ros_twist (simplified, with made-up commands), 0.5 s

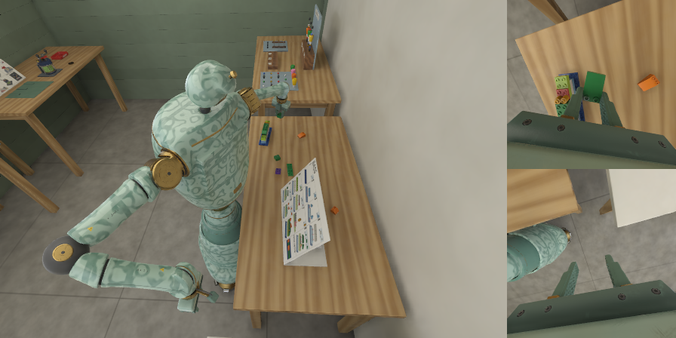R 282 -432 178, 1 -1 -100, 48 -88 1, 50. L -22 699 142, -10 10 -99, 99 4 -10, 31. Base. Camera 586 -487 1087, -39 54 -74, 83 55 -3

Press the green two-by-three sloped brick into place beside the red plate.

right_twist: {linear: {x: 0.000, y: 0.000, z: 0.000}, angular: {x: 0.00, y: 0.00, z: 0.00}}
right_gripper: {position: 0.050}
left_twist: {linear: {x: -0.132, y: -0.053, z: -0.039}, angular: {x: -0.09, y: -0.24, z: 0.58}}
left_gripper: {position: 0.021}
cmd_vel: {linear: {x: 0.000, y: 0.000}, angular: {z: 0.000}}
